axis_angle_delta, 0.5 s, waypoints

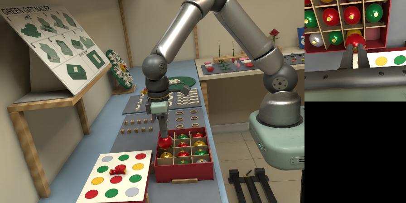R 470 194 143, 0 0 -100, 1 100 0, 9. Base. Camera 384 972 551, 13 -93 -35, -99 -8 -14

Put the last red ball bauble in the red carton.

position: 0.5 5.5 0.0; rotation: 0.78 -0.63 -0.03 0.4; gripper: 0.7
